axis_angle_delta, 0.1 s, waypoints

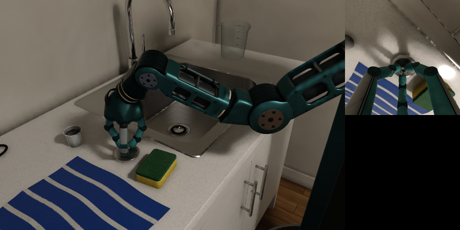R 392 -520 940, 5 -8 -100, -18 98 -9, 16, tips 0 -14 152, 14 8 152, -16 9 152. Camera 796 -51 1420, -66 -51 -54, -59 80 -3

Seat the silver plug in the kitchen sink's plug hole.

position: 0.0 0.0 1.8; rotation: -0.99 0.15 0.00 0.7; gripper: 0.1; thumb: 0.0 0.4 -0.2; index: -0.6 -0.3 -0.3; middle: 0.7 -0.4 -0.3
